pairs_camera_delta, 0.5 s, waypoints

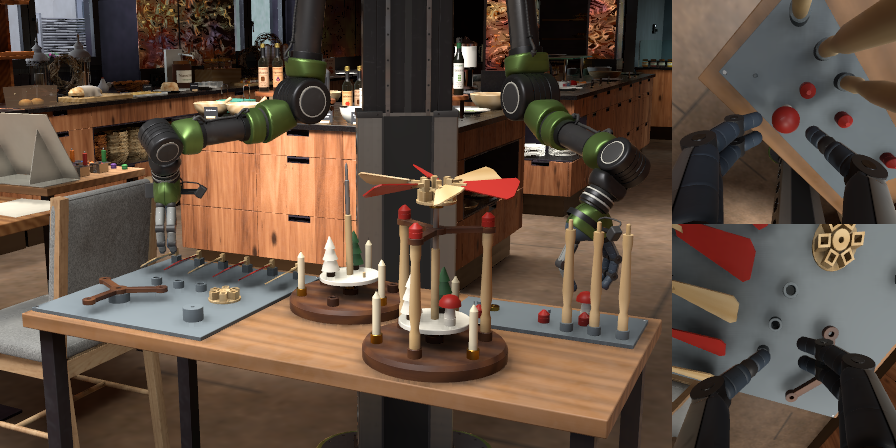R -359 43 1937, 1 99 14, 4 14 -99, 29, tips 0 -24 146, 12 22 147, -12 22 146. L 479 110 1714, 5 96 26, -95 12 -27, 47, tips 0 32 146, 12 -32 146, -12 -31 146. Base. Camera 539, -1 -98 -21

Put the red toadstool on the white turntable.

R: position x=+0 y=+0 z=+0 rotation rx=+0.0 ry=-0.1 rz=+0.0 thumb thumb_x=+0 thumb_y=+0 thumb_z=+0 index index_x=+0 index_y=+0 index_z=+0 middle middle_x=+0 middle_y=+0 middle_z=+0 | L: position x=-2 y=+27 z=+6 rotation rx=-0.3 ry=-0.5 rz=-0.1 grip=-6 thumb thumb_x=+0 thumb_y=-2 thumb_z=+0 index index_x=+0 index_y=+4 index_z=+0 middle middle_x=+0 middle_y=+2 middle_z=+1 | base forward=+0 left=+0 turn_left=+0.0
